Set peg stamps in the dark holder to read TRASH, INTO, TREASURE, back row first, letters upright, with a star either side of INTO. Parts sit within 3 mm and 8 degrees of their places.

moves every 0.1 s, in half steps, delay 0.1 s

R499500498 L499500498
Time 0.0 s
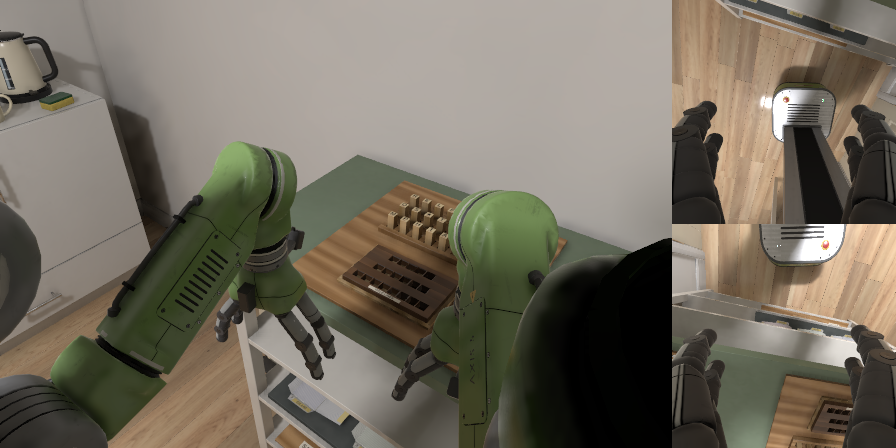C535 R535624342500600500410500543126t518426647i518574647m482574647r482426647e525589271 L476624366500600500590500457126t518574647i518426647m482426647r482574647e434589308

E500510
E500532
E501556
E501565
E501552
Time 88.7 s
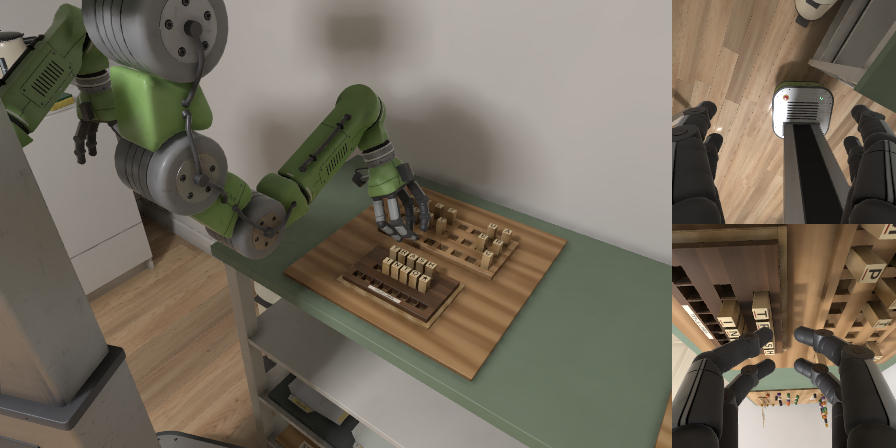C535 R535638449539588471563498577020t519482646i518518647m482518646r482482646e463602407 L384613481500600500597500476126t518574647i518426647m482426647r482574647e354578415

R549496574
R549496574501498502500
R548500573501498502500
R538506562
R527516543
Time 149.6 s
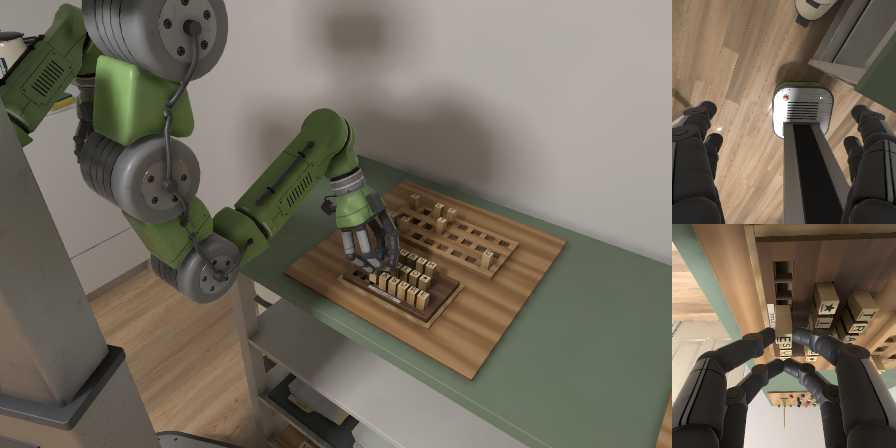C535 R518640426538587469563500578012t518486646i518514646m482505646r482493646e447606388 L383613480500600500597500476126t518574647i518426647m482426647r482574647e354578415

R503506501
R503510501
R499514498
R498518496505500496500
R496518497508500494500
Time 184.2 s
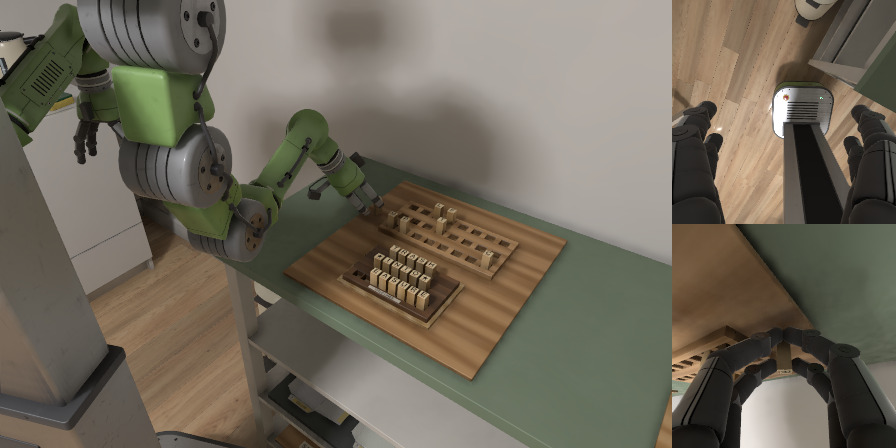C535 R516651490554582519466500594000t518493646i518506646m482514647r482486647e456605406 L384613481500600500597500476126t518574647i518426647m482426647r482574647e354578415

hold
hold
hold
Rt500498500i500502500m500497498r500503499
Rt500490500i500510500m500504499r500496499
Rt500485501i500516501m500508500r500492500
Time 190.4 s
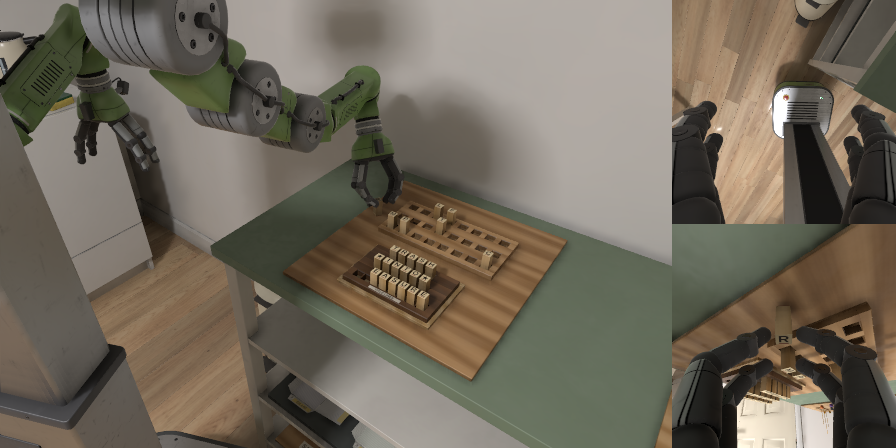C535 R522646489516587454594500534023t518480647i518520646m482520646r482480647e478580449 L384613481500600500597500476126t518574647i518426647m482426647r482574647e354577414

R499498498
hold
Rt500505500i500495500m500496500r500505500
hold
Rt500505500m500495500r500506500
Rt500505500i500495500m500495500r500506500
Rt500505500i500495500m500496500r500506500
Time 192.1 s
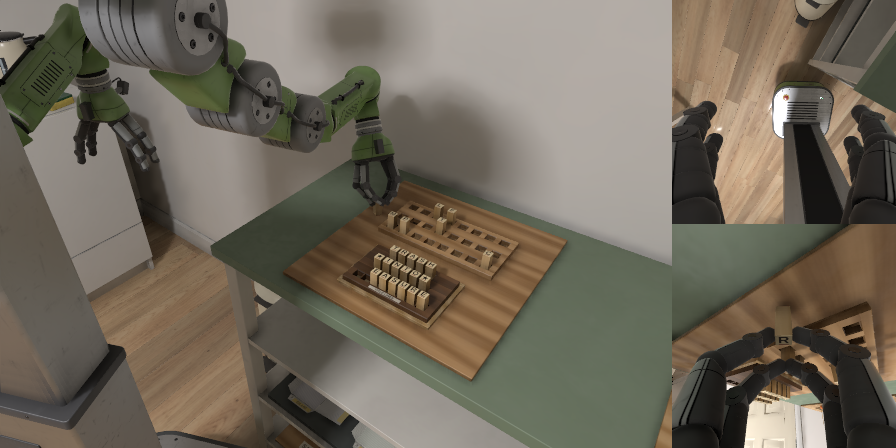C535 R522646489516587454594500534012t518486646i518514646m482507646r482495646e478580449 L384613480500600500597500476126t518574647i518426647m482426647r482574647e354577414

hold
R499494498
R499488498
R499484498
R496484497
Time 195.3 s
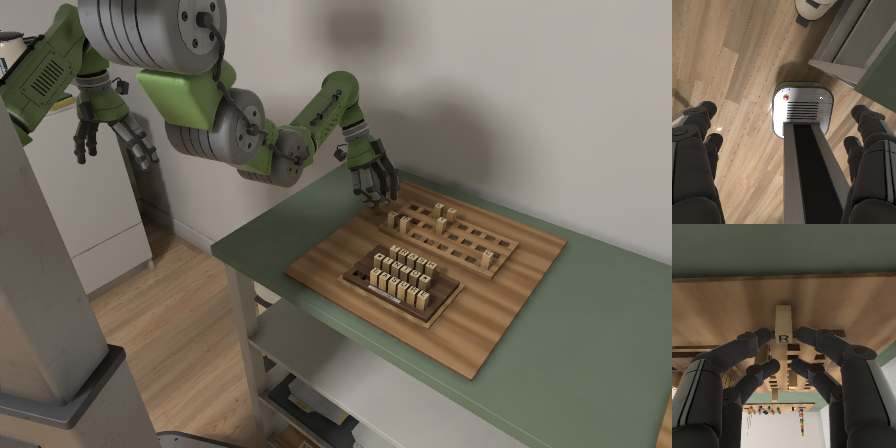C535 R524646490538587469563500577024t518480646i518520646m482516646r482486646e470591438 L384613480500600500597500476126t518574647i518426647m482426647r482574647e354577414

R499492498
R498482496
R498468496
R499454498
R499458498
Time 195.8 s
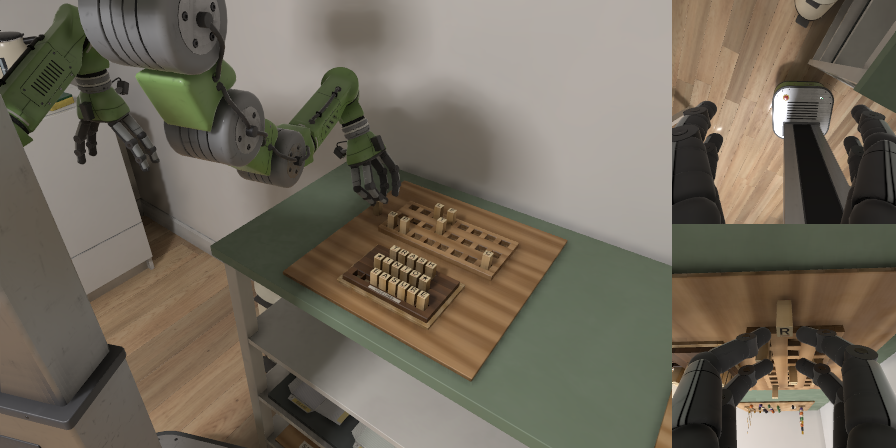C535 R524643490538587469563500577024t518480646i518520646m482520646r482480646e470591438 L384613481500600500597500476126t518574647i518426647m482426647r482574647e354577414

R499476498
R499492498500500500500
hold
hold
R499504498
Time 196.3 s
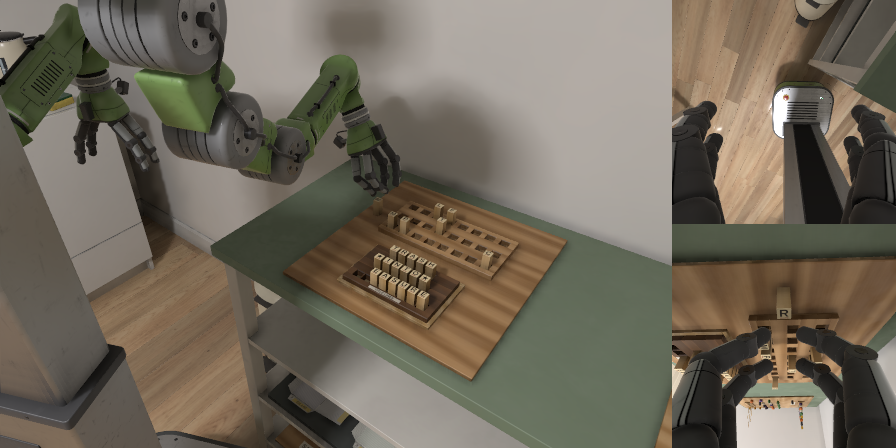C535 R524638490537588469563500578024t518480646i518520646m482520646r482480646e470590438 L384613481500600500597500476126t518574647i518426647m482426647r482574647e354577414

R498508496
hold
hold
hold
R498508501
R499518503
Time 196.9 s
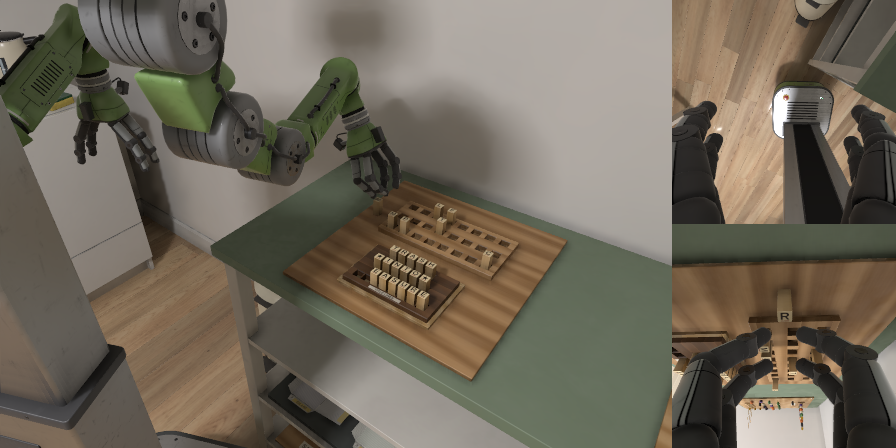C535 R524639490537588469563500578024t518480646i518520646m482520646r482480646e470590438 L384613480500600500597500476126t518574647i518426647m482426647r482574647e354577414

R498524501
R499524498
R499522498
R499520498
hold
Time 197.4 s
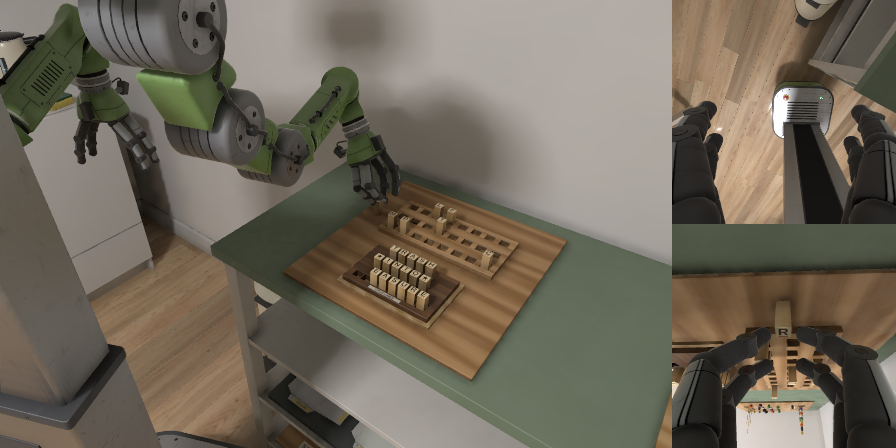C535 R524645490537587469563500577024t518480646i518520646m482520646r482480646e470591438 L384613481500600500597500476126t518574647i518426647m482426647r482574647e354577414

hold
R499498498
hold
Rt500502500i500498500m500498500r500502500
Rt500504500i500496500m500496500r500504500
hold
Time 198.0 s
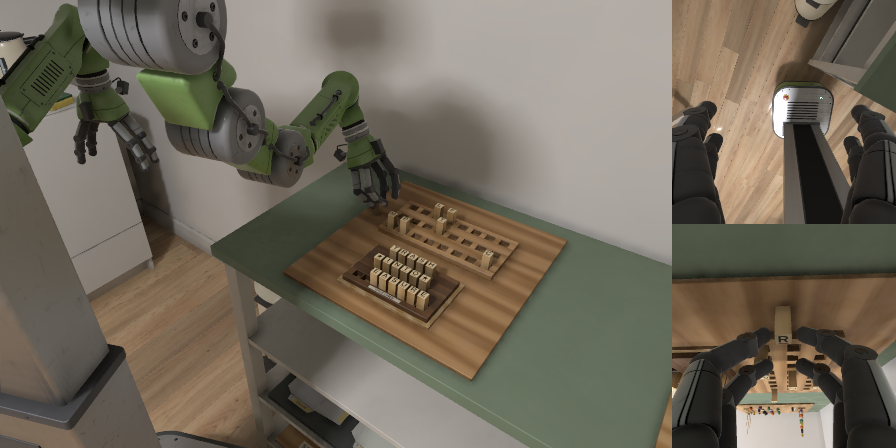C535 R524646490538587469563500578020t518482646i518518646m482518646r482482646e470591438 L384613480500600500597500476126t518574647i518426647m482426647r482574647e354577414

Rt500504500i500496500m500496500r500504500
Rt500504500i500496500m500496500r500504500
Rm500496500r500504500
Rt500499500i500501500m500496500r500504500
Rm500496500r500504500
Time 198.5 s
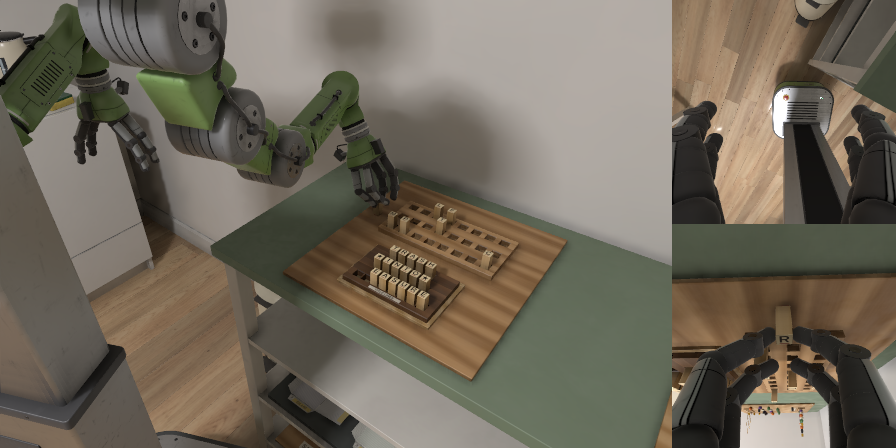C535 R524646490538588469563500578014t518486646i518516647m482513646r482487646e470591438 L383613480500600500597500476126t518574647i518426647m482426647r482574647e354577414

Rm500496500r500504500
Rm500496500r500504500
Rm500496500r500504500
Rm500496500r500504500
Rm500496500r500504500
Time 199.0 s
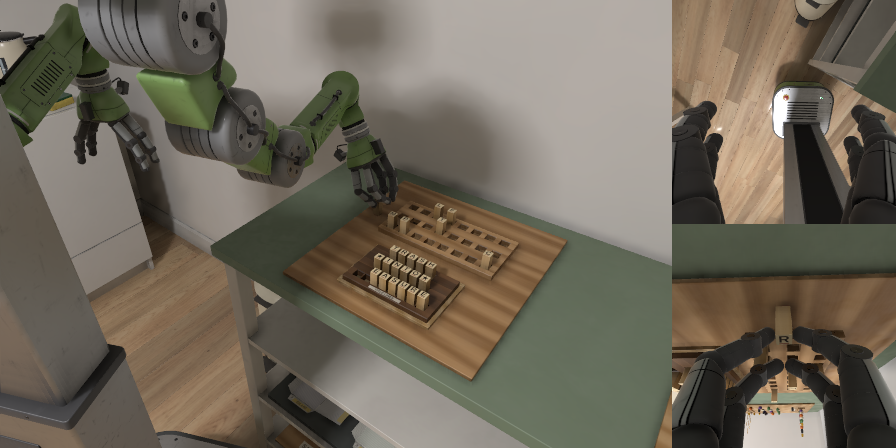C535 R524646490537588469563500578016t518484646i518517646m482507647r482493646e470591438 L384613481500600500597500476126t518574647i518426647m482426647r482574647e354577414

Rt500503499i500495499m500496498r500504498
Rt500501500i500498500m500498500r500502500
Rt500504501i500496501m500497500r500503500
Rt500502499i500497499m500495498r500505498
Rt500505498i500492497m500490496r500509496
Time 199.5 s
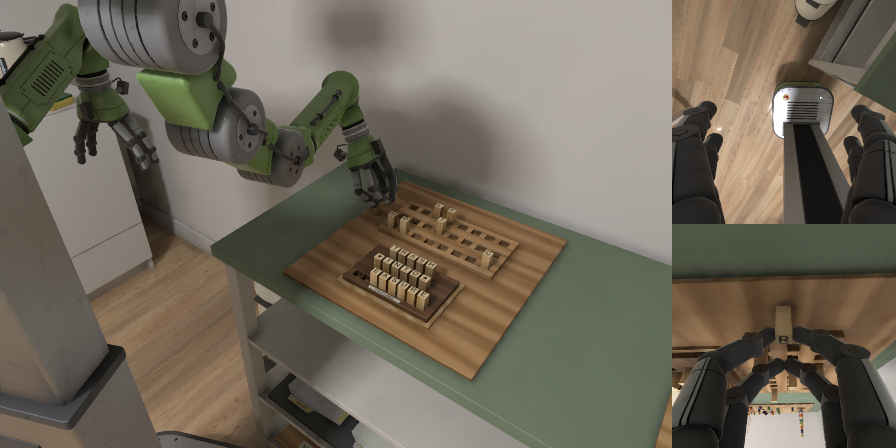C535 R524646490538588469563500578013t518486647i518515647m482507647r482493647e470591438 L384613480500600500597500476126t518574647i518426647m482426647r482574647e354577414

Rm500491495
Rt500506498i500492497m500489496r500510496
hold
Rm500490496
Ri500492497
R499492498
R499488498
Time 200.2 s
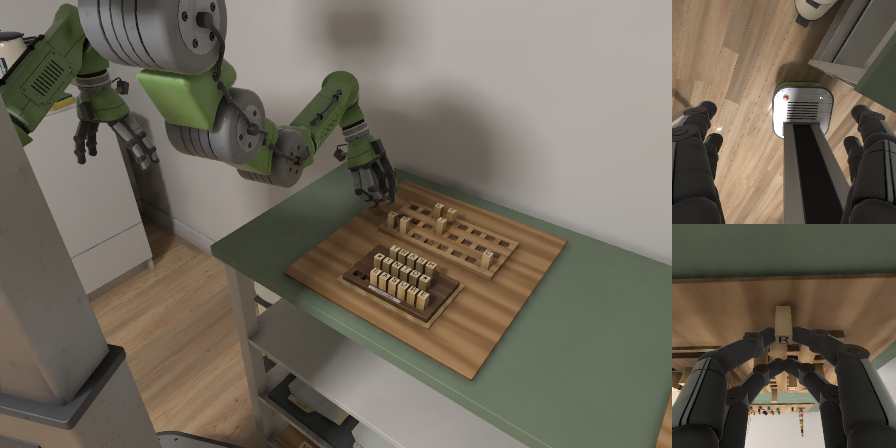C535 R524646490538588469563500578012t518486646i518514646m482505647r482494647e470591438 L384613481500600500597500476126t518574647i518426647m482426647r482574647e354577414

R499484498
R498484496
R499488498
R499496498
R499508498
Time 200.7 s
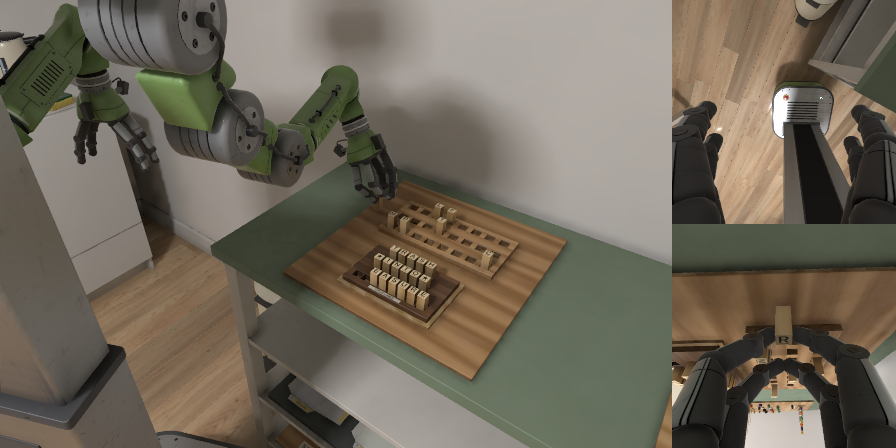C535 R524643490538588470563500578012t518486646i518514646m482505647r482494647e470591438 L384613480500600500597500476126t518574647i518426647m482426647r482574647e354577414

R499514498
R499514498
R499508498
hold
hold
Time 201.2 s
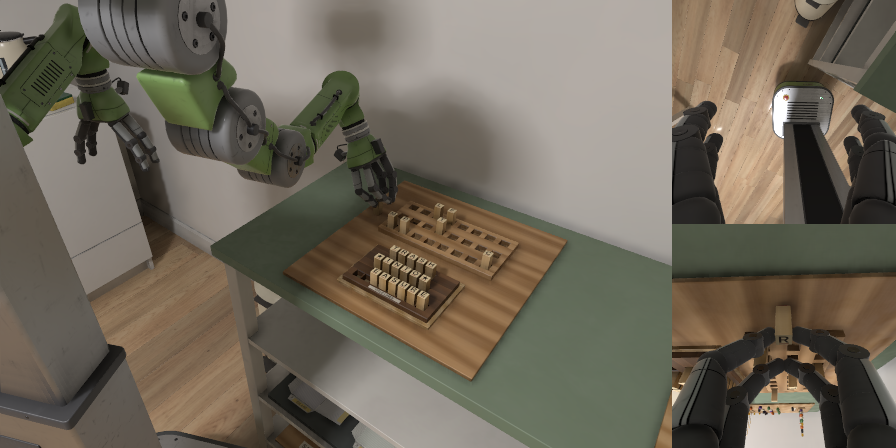C535 R524646490537587469563500577012t518486646i518514646m482505647r482494647e470591438 L384613481500600500597500476126t518574647i518426647m482426647r482574647e354577414

hold
Rt500503499i500496499m500495498r500505498
Rt500501500i500499500m500499500r500501500
Rt500499500i500501500m500501500r500499500
Rt500498500i500502500m500502500r500498500
Rt500497499i500502499m500502499r500498499
Rt500497500i500503500m500503500r500497500
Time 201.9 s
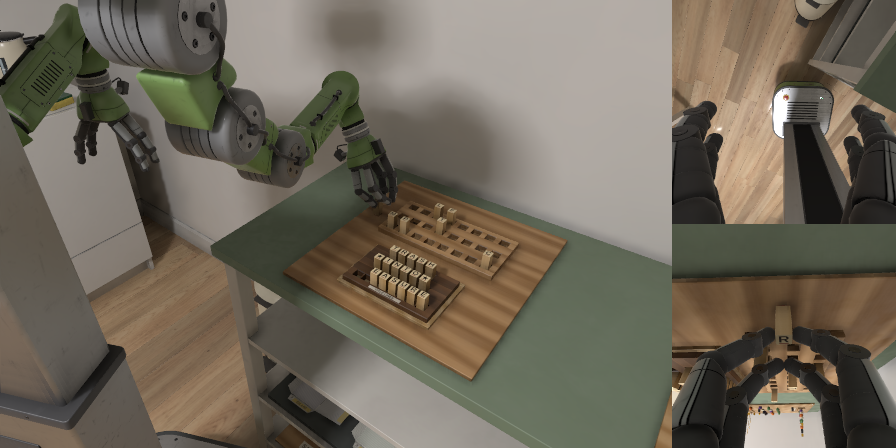C535 R524646490538588469563500578015t518485647i518516647m482507648r482492647e470591438 L384613481500600500597500476126t518574647i518426647m482426647r482574647e354577414

Rt500494500i500506500m500510500r500489500
Rt500496501i500504501m500512500r500489500
Rt500499500i500502500
hold
R497492499i500499500
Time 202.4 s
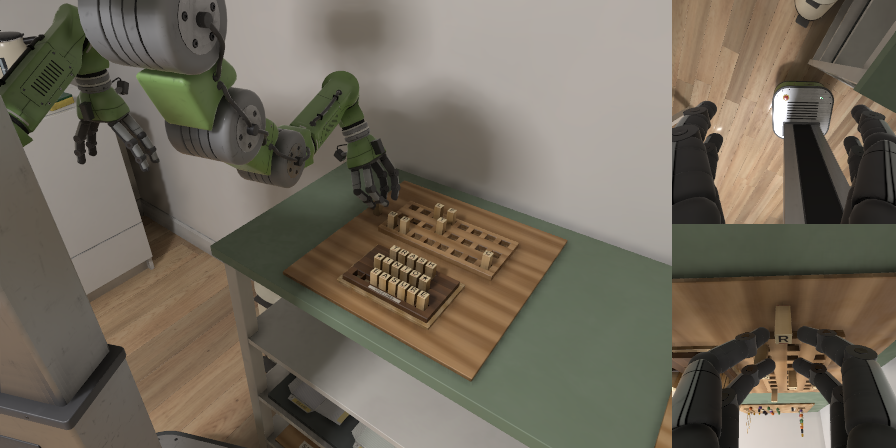C535 R524646490538588469563500578025t518480647i518521647m482519647r482481647e470591438 L384613480500600500597500476126t518574647i518426647m482426647r482574647e354577414

R497482499
R499468498
R499454498
R499458498
R499476498
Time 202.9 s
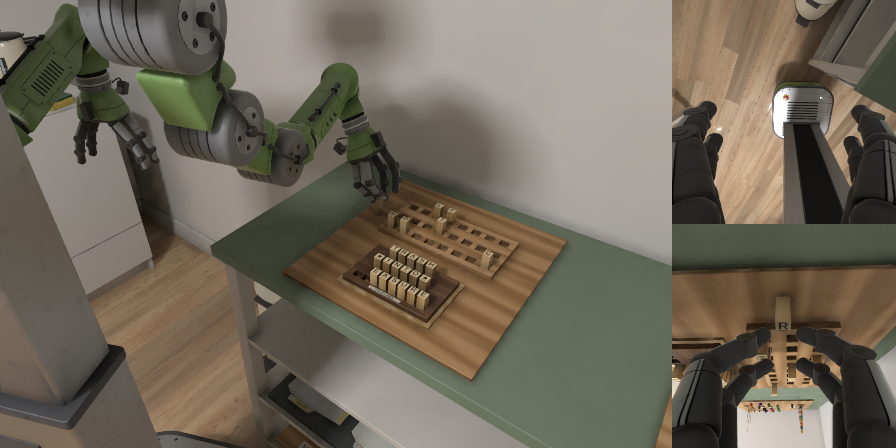C535 R524641490538588470563500578024t518480646i518520647m482520647r482480647e470590438 L384613481500600500597500476126t518574647i518426647m482426647r482574647e354577414

hold
R499498498
hold
R498500496
R498504496
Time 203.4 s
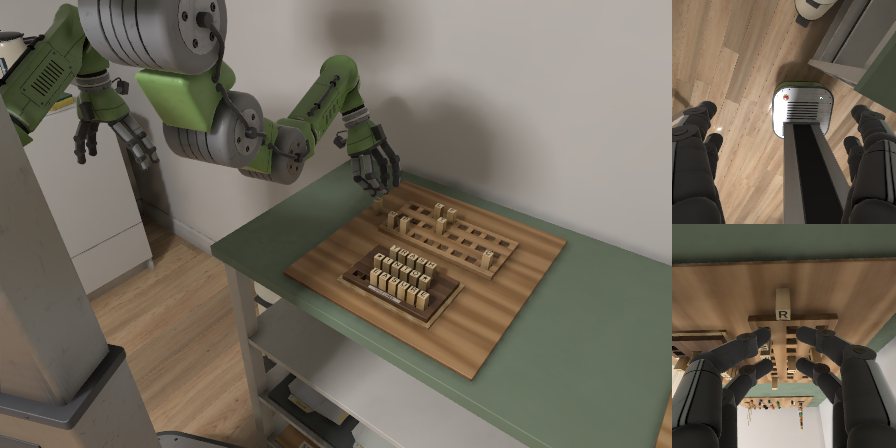C535 R524638490537588469563500578024t518480646i518520647m482520647r482480647e470590438 L384613481500600500597500476126t518574647i518426647m482426647r482574647e354577414

R498506496
hold
hold
hold
R500508500
R500518500
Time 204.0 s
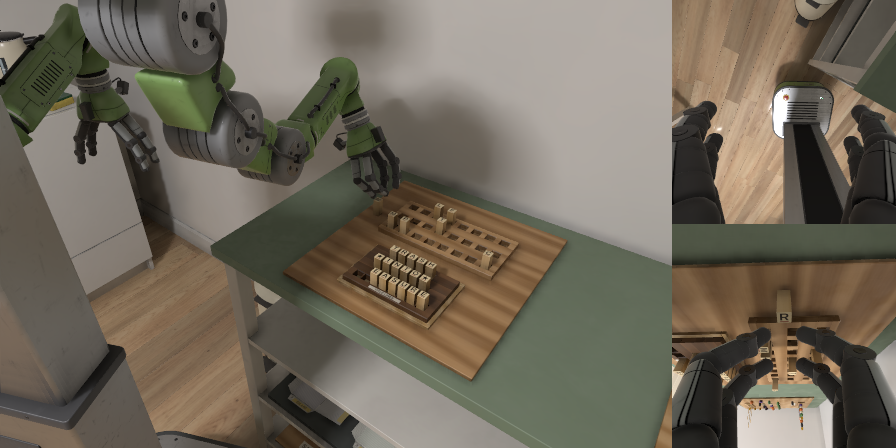C535 R524639490538588469563500578024t518480646i518520647m482520647r482480647e470590438 L384613481500600500597500476126t518574647i518426647m482426647r482574647e354577414

R499524498
R499524498
R499522498502498499500
R499520498
hold
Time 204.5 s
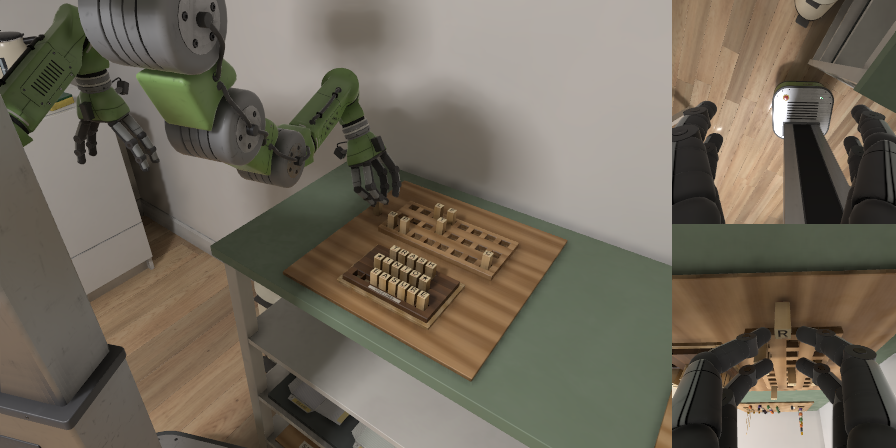C535 R524646490538587470563500578024t518480646i518520647m482520647r482480647e470591438 L384613481500600500597500476126t518574647i518426647m482426647r482574647e354577414

hold
R499498498
hold
Rt500502501i500497500m500496500r500504500
Rt500504501i500495500m500494500r500506500
Rt500505500i500495500m500494500
Rt500506500i500494500m500493500r500506500
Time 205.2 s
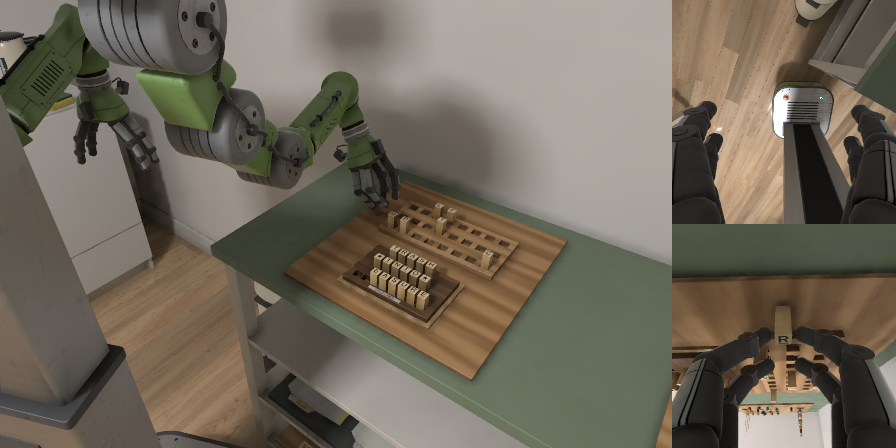C535 R524646490538588470563499578020t518482647i518518647m482517647r482483647e470591437 L384613481500600500597500476126t518574647i518426647m482426647r482574647e354577414

Rt500506500i500494500m500494500r500506500
Rt500501500i500499500m500493500r500506500
Rt500500499m500493499r500506499
Rr500506500
Rt500507497i500492497m500495497r500505497
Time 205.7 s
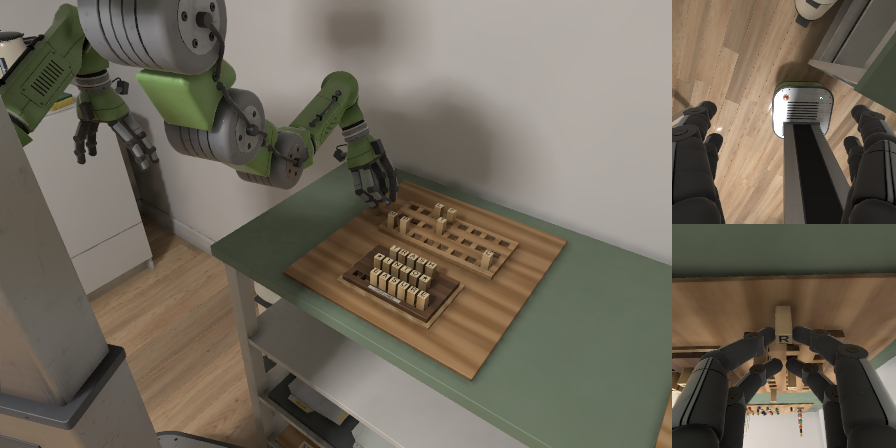C535 R524646490538588470562499578014t518485647i518515648m482508647r482491647e470591437 L383613480500600500597500476126t518574647i518426647m482426647r482574647e354577414

Rt500510497i500488496m500493496r500507496
hold
Ri500488496
hold
hold
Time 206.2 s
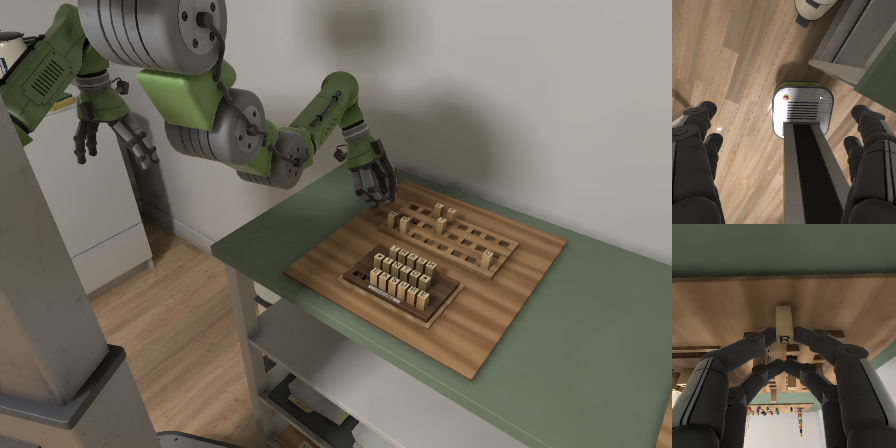C535 R524646490538588470563499578011t518487647i518515647m482506646r482494646e470591437 L384613481500600500597500476126t518574647i518426647m482426647r482574647e354577414

hold
R499492498
R499486498
R499484498
R499486498
R499490498
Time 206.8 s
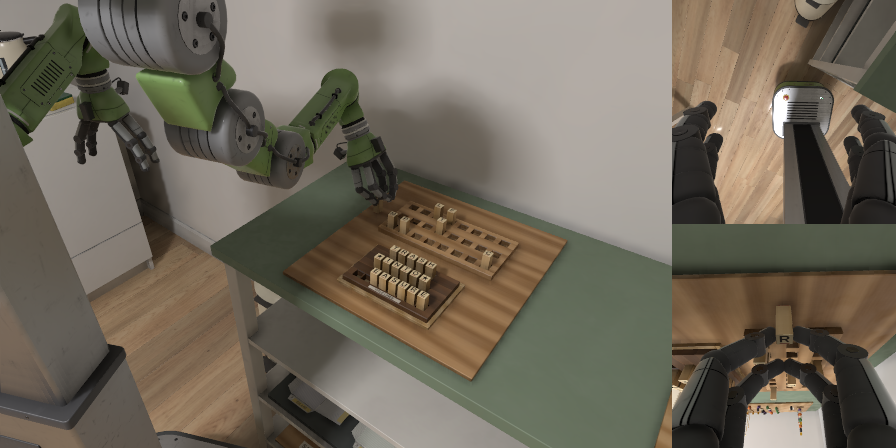C535 R524645490538588470562499578011t518487647i518514647m482506646r482494646e470591437 L384613481500600500597500476126t518574647i518426647m482426647r482574647e354577414

hold
R499506498
R499514498
R499514498
R499510498
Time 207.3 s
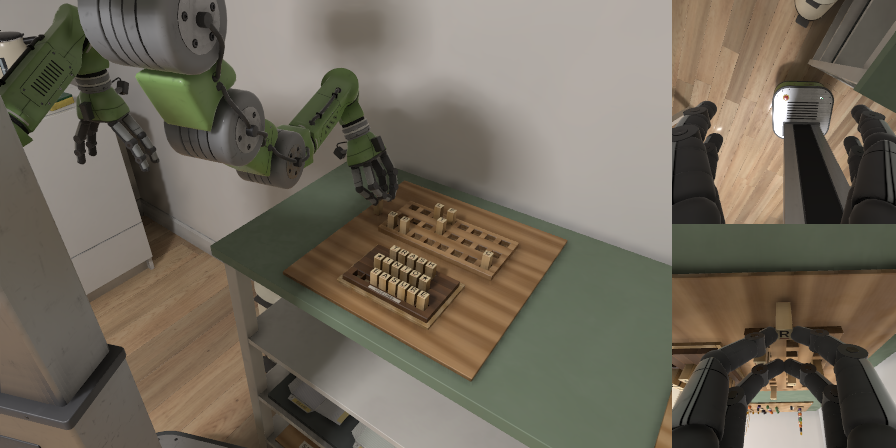C535 R524645490538587470563499578011t518487647i518514647m482506646r482494646e470591438 L384613480500600500597500476126t518574647i518426647m482426647r482574647e354577414

hold
hold
hold
Rt500506498i500491497m500495498r500505498
Rt500502499i500497499m500498499r500502499
Rt500499500i500501500m500501500r500499500
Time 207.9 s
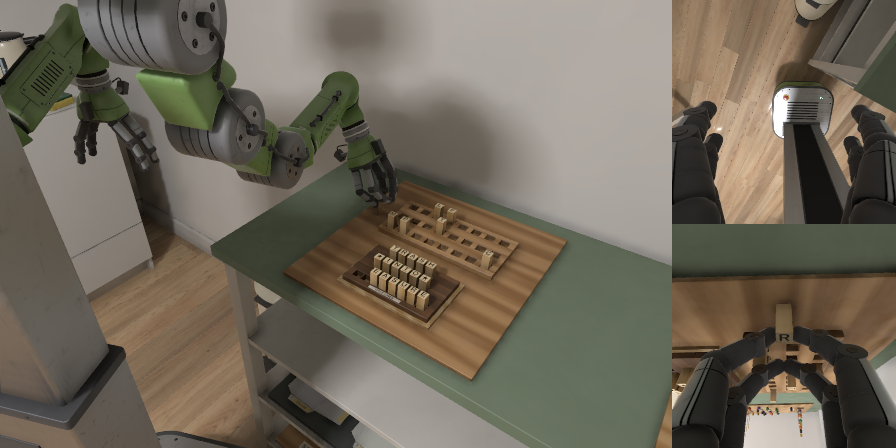C535 R524646490538588470563499578012t518486647i518515647m482506646r482493646e470591438 L383613480500600500597500476126t518574647i518426647m482426647r482574647e354577415

Rt500499500i500501500m500501500r500499500
Rt500498500i500502500m500502500r500498500
Rt500498500i500502500m500503500r500497500
Rt500495500i500505500m500508500r500492500
Rt500495499i500505499m500511500r500490500
Ri500502499
Rm500506501r500495501
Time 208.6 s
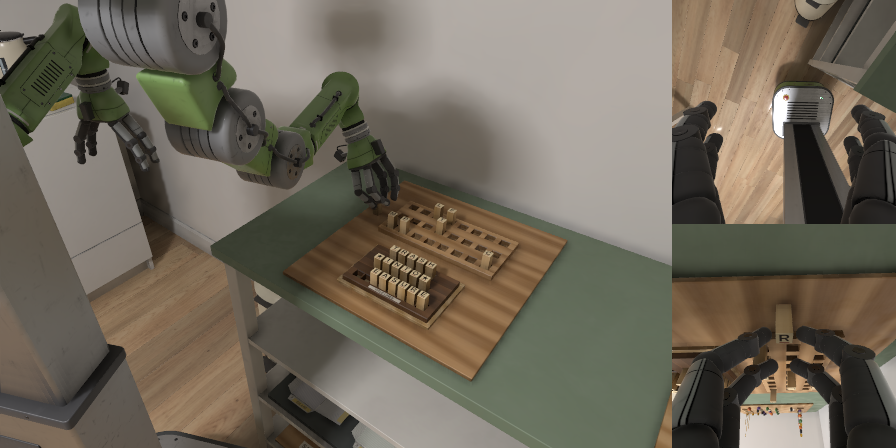C535 R524647490538588470563499578025t518480646i518521647m482517646r482483646e470591438 L384613480500600500597500476126t518574647i518426647m482426647r482574647e354577414

R496496497r500497501
R497486499
R499474498m500501500
R499460498
R499454498
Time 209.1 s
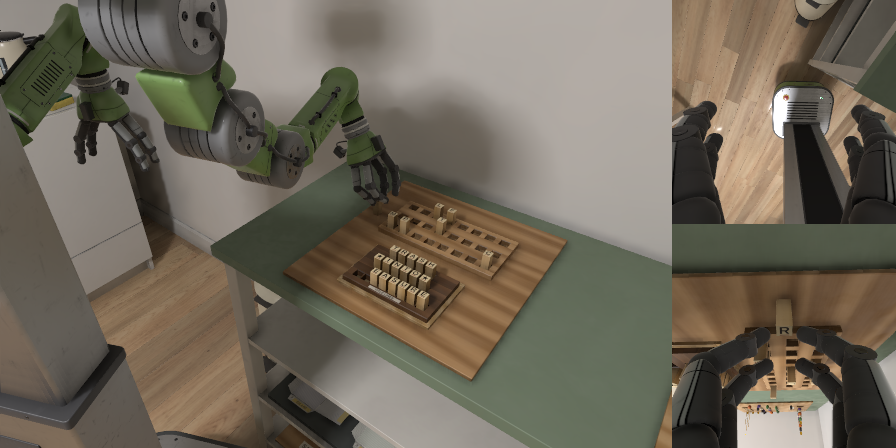C535 R524643490538588470562499578025t518480646i518520647m482520647r482480647e470591438 L384613481500600500597500476126t518574647i518426647m482426647r482574647e354577414

R499466498
hold
hold
hold
R499502498498502501500
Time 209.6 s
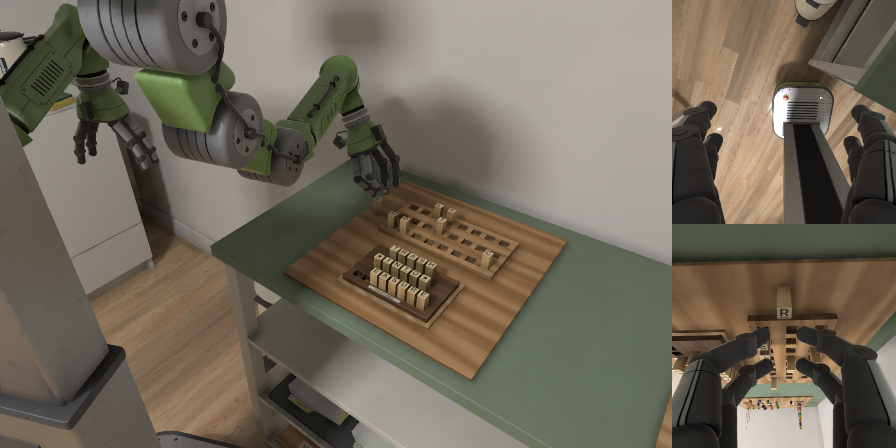C535 R524638490538588470562499578025t518479646i518520647m482520647r482480647e470590438 L384613480500600500597500476126t518574647i518426647m482426647r482574647e354577414

R498506496
hold
hold
hold
R498508501
R497518504
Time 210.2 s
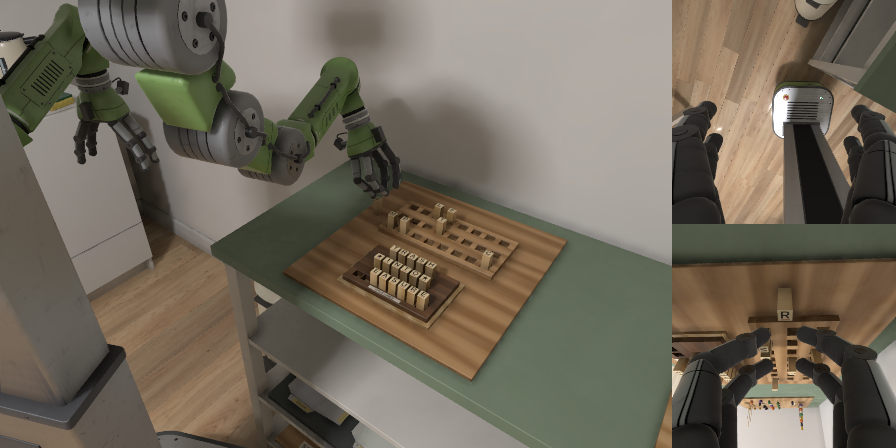C535 R524639490537587469563500578025t518479646i518520647m482520647r482480647e470590438 L384613480500600500597500476126t518574647i518426647m482426647r482574647e354577414

R497524504
R498522501
R498524496
R498520496
R499512498
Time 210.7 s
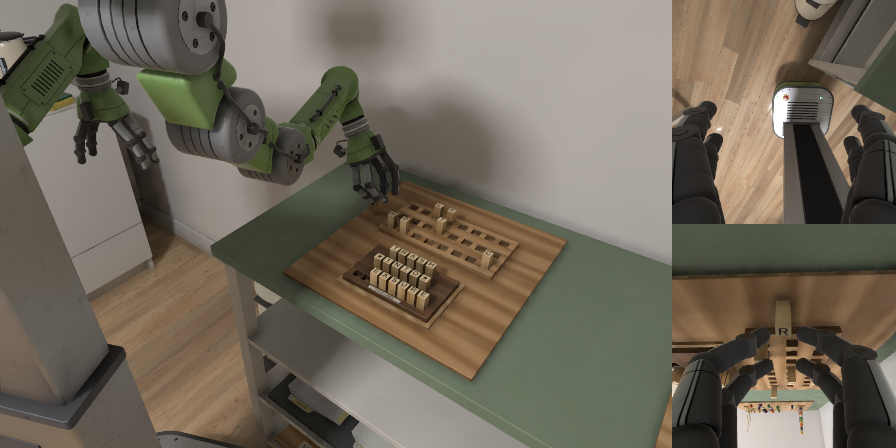C535 R524645491537587469563500577025t518479646i518520647m482520647r482480647e470591439 L384613481500600500597500476126t518574647i518426647m482426647r482574647e354577414

hold
R499498498
hold
Rt500502500i500497500m500497500r500503500
Rt500504500i500495500m500495500r500505500
Ri500495500r500505500
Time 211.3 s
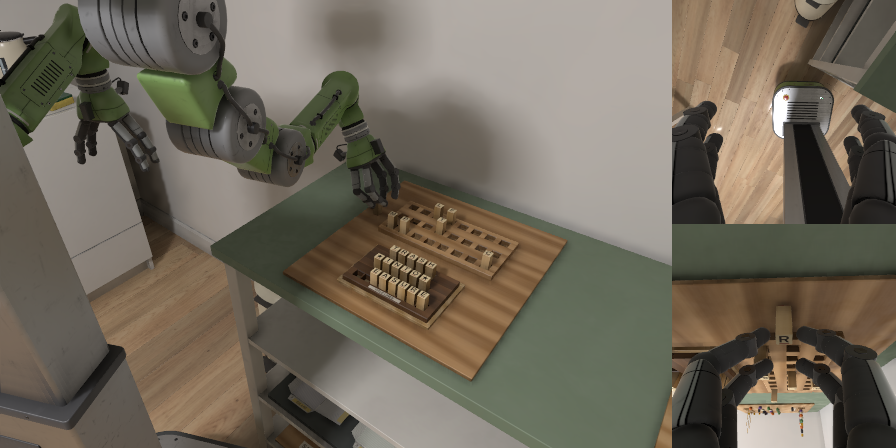C535 R523646490537587469563500578024t518480646i518520647m482520647r482481647e470591438 L384613481500600500597500476126t518574647i518426647m482426647r482574647e354577414

Rt500504500i500495500m500495500r500506500
Rt500504500i500495500m500495500r500506500
Rt500504500i500495500m500495500r500506500
Rt500499500i500499500m500495500r500506500
Rm500495500r500506500
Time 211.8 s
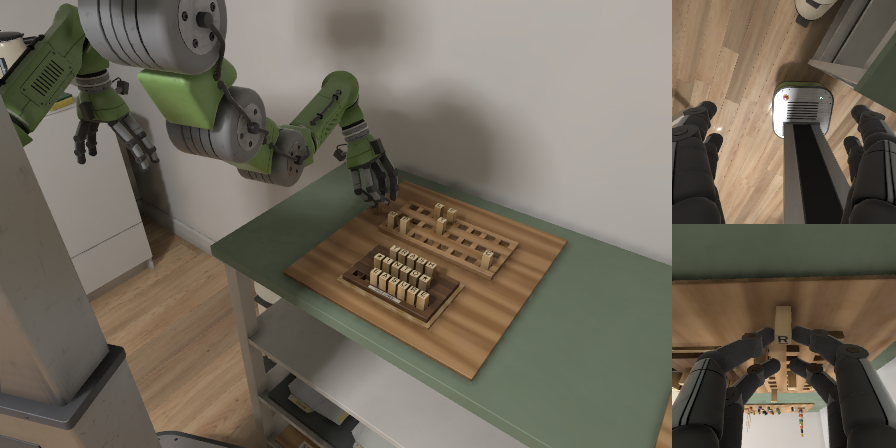C535 R524646490537587469563500578013t518485647i518514647m482512647r482489647e470591438 L384613480500600500597500476126t518574647i518426647m482426647r482574647e354577414

Rm500495500r500505500
Ri500500499m500495500
Rt500504499i500494498m500496498r500505498
Rt500507498i500489496m500492496r500509495
hold
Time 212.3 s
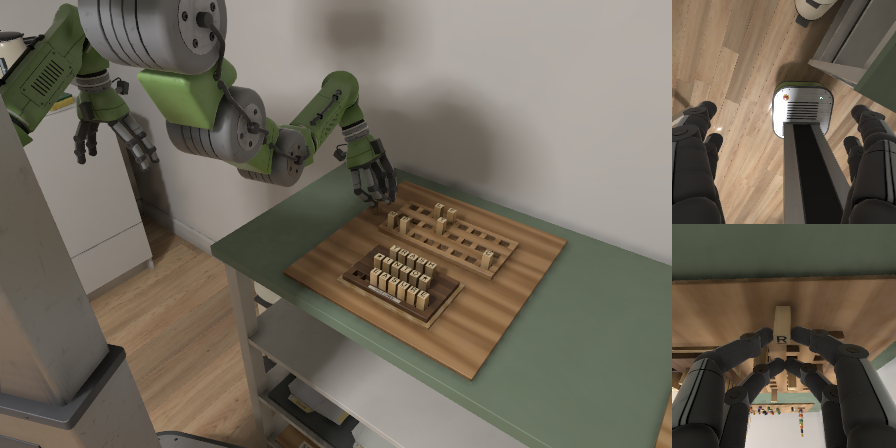C535 R523646490537587469563500578013t518484646i518513647m482507647r482494647e470591438 L384613481500600500597500476126t518574647i518426647m482426647r482574647e354577414

hold
Rt500506498
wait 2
R499492498
R499486498
R499482498
R499484498
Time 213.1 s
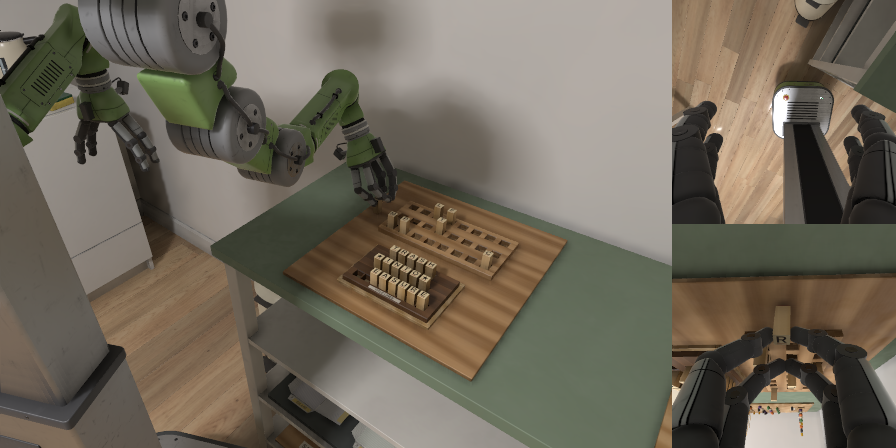C535 R524645491537588469563500578012t518485646i518512646m482507646r482495646e470591438 L384613481500600500597500476126t518574647i518426647m482426647r482574647e354577414

hold
hold
R499506498
R499514498
R498516496
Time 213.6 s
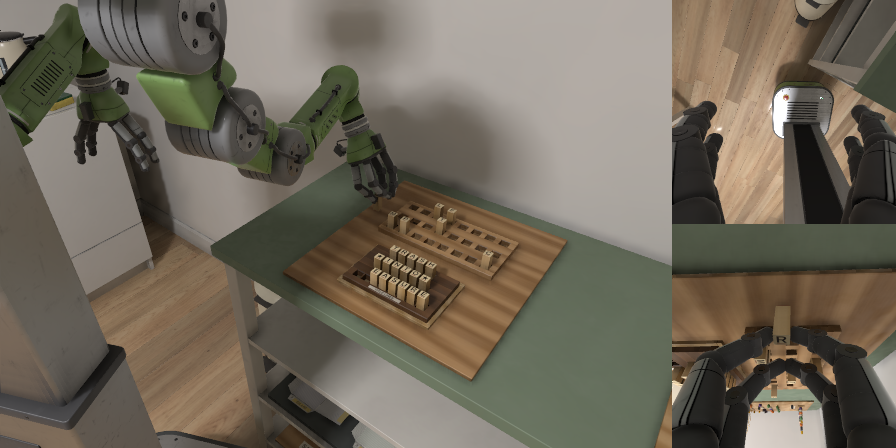C535 R524644491537587469563500578012t518485646i518512646m482507646r482495646e470590439 L384613480500600500597500476126t518574647i518426647m482426647r482574647e354577414

R499510498
hold
hold
hold
Rt500503499i500496499m500496498r500504498
Rt500501500i500499500m500499500r500501500
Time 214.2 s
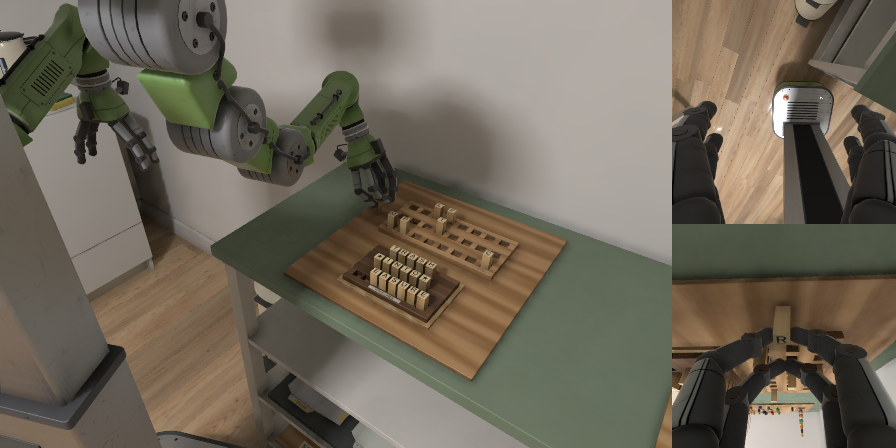C535 R524646490537587469563500578012t518485646i518512646m482507646r482495646e470591439 L384613480500600500597500476126t518574647i518426647m482426647r482574647e354577414

Rt500499500i500501500m500501500r500499500
Rt500498500i500501500m500502500r500498500
Rt500497500i500502500m500502500r500498500
Rt500497500i500503500m500503500r500497500
Rt500495500i500506500m500510500r500490500
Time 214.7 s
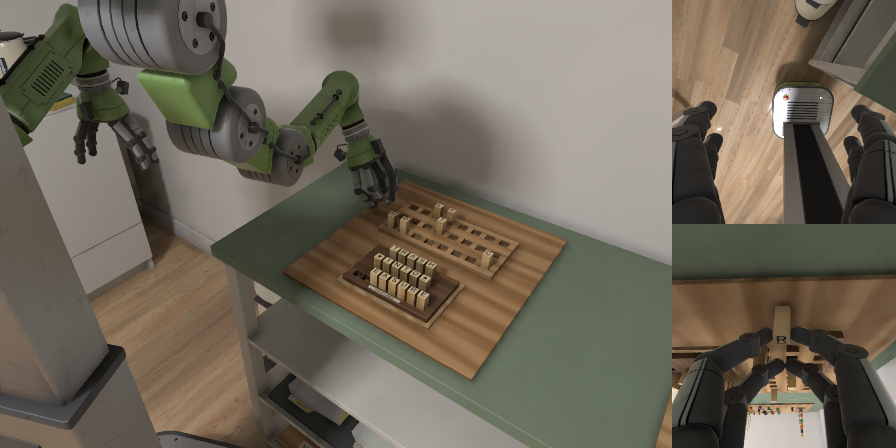C535 R524646491537587469563500578016t518482647i518514647m482509647r482493647e470591439 L384613481500600500597500476126t518574647i518426647m482426647r482574647e354577414

Rt500497500m500510500r500488500
Rt500500499
Rt500502500m500504500
R496492497
R496480497
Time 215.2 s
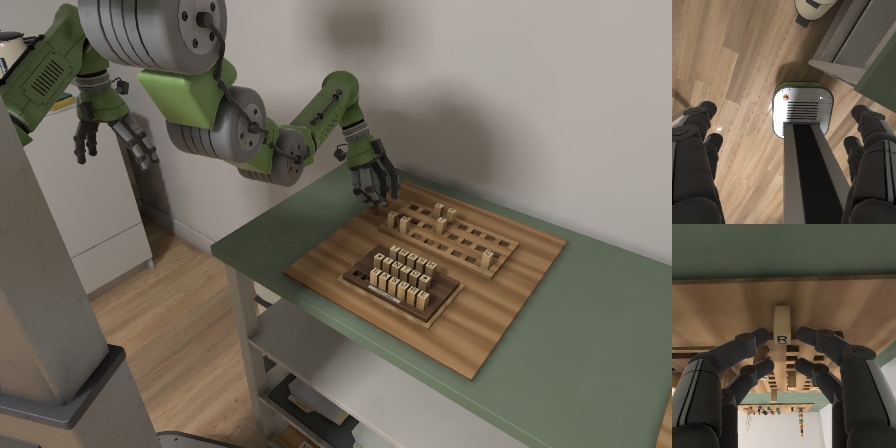C535 R524646491537587469563500578025t518479646i518520647m482519647r482481647e470591439 L384613480500600500597500476126t518574647i518426647m482426647r482574647e354577414

R499466498
R499454498
R499460498
R499476498
hold
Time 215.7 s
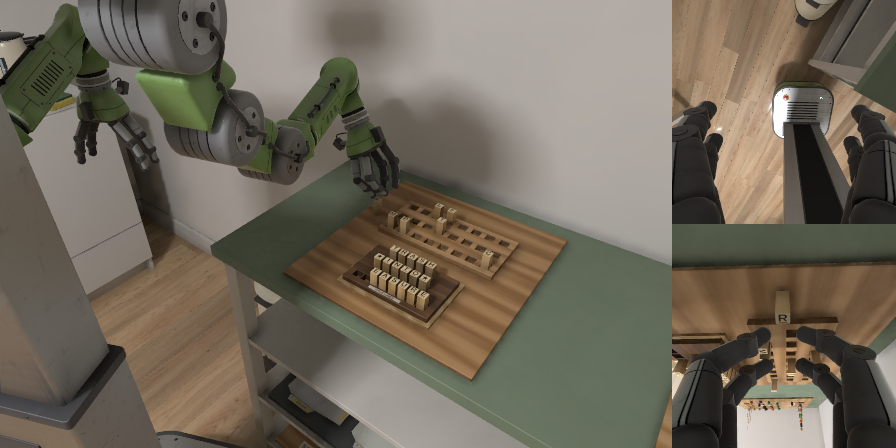C535 R523638491538588470563500578024t518480647i518520647m482520647r482480647e470590439 L383613480500600500597500476126t518574647i518426647m482426647r482574647e354577414

hold
hold
R499502498
R498506496
hold
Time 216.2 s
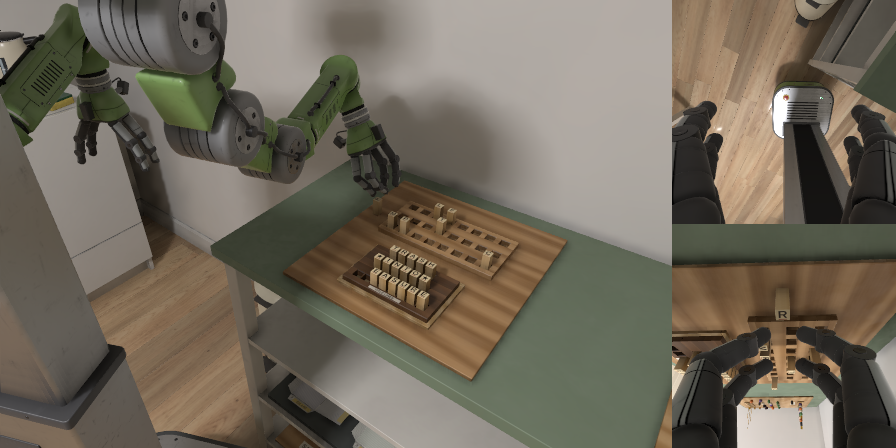C535 R524638490537587469563500578024t518480647i518520647m482520647r482480647e470590439 L384613481500600500597500476126t518574647i518426647m482426647r482574647e354577414

hold
hold
R499510498
R499520498
R499524498
R498522501502500499500
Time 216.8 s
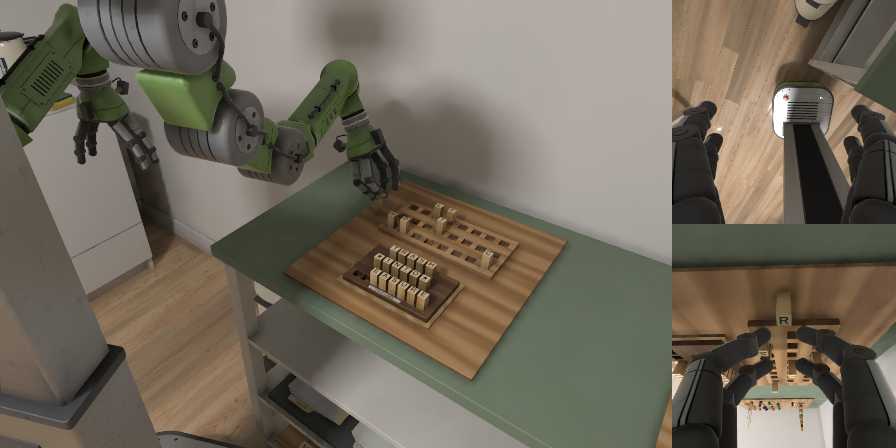C535 R523641490537587469563501578024t518480647i518520647m482520647r482480647e470590438 L383613480500600500597500476126t518574647i518426647m482426647r482574647e354578414

R497522499
R499520498
R499512498
R499504498
hold
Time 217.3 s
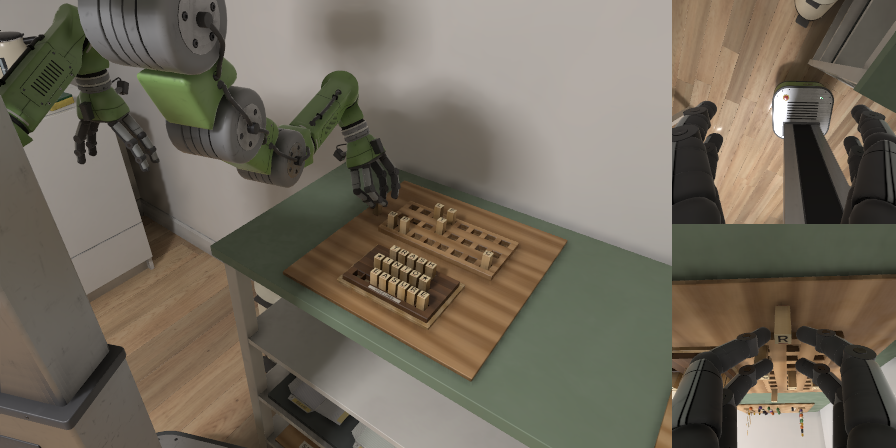C535 R523646490538587469563500577024t518480647i518520647m482520647r482480647e470591438 L384613481500600500597500476126t518574647i518426647m482426647r482574647e354577414

hold
Rt500503500i500496500m500497500r500503500
Rt500505500i500494500m500495500r500505500
Rt500505500r500505500
Rt500505500i500494500m500495500r500506500
Rt500505500i500494500m500495500r500506500
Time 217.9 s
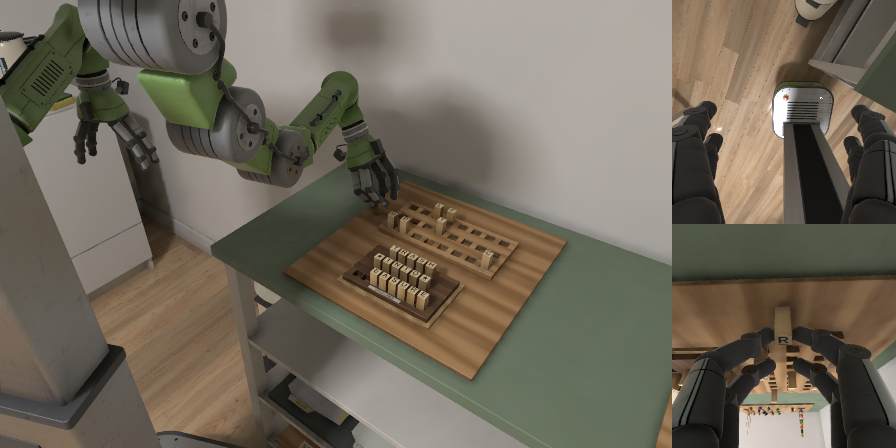C535 R523647490538588470563500578015t518484647i518516647m482516647r482484647e470591438 L384613480500600500597500476126t518574647i518426647m482426647r482574647e354577414

Rt500500499i500499499m500495500r500506500
Rt500500499m500495500r500506500
Rm500495500r500506500
Rm500495500r500506500
Ri500498499m500499499r500502499
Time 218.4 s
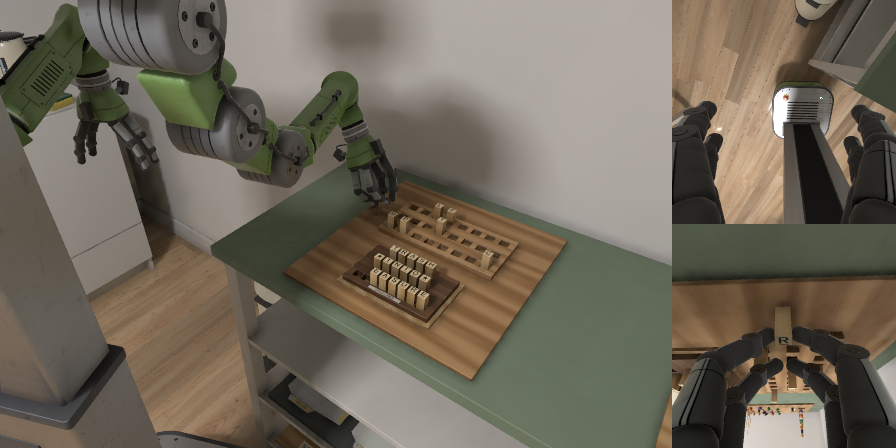C535 R523647490538588470563500578014t518485647i518515647m482509647r482492647e470591438 L384613481500600500597500476126t518574647i518426647m482426647r482574647e354577414

Rt500504499i500493498m500495498r500505497
Rt500506498i500490497m500492496r500508496
Ri500491497
Rt500507498
hold
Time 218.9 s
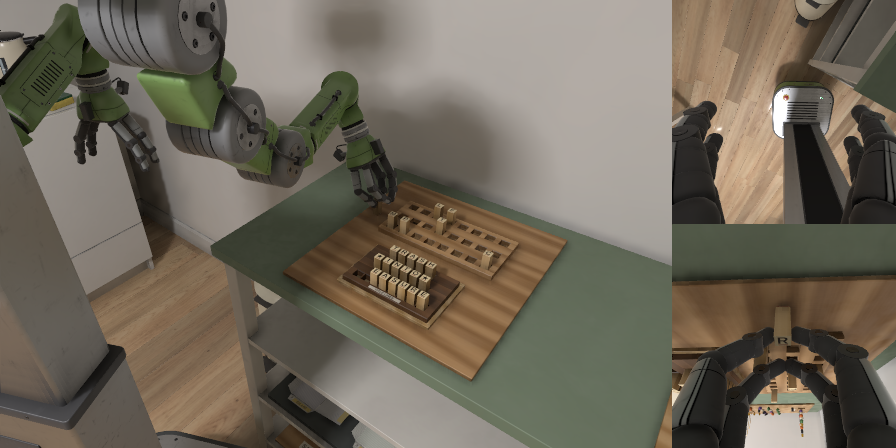C535 R523647490538588470563500578012t518485647i518513646m482507646r482495646e470591438 L384613480500600500597500476126t518574647i518426647m482426647r482574647e354577414

hold
R499496498
R499492498
R499486498
R498484496
